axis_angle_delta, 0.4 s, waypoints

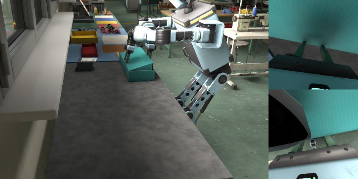R 414 24 98, 9 1 -100, -1 -100 -1, 61. L 589 43 100, 28 0 -96, 1 100 0, 49. Base. Camera 893 1990 710, -17 -90 -40, -98 18 2

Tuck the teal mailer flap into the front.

right position: 0.4 1.0 0.1; rotation: 0.15 -0.94 0.30 0.6; gripper: 6.1
left position: -0.3 0.1 -1.4; rotation: 0.38 0.89 -0.25 0.8
base: 0.0 0.0 0.0
